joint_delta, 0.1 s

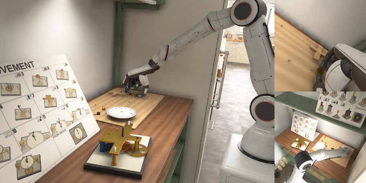R joints 21 18 106 37 26 -65, 700 -138 8, 7 0 -100, 100 4 7, 10, tips 25 43 154, 25 87 156, 9 62 96, -14 58 86, -30 57 78. Torso joints 392. Camera 184 930 390, 40 -87 -29, -90 -44 7

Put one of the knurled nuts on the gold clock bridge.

R499494495480509517497t500502499i500498499m500500500r500500500l501500500
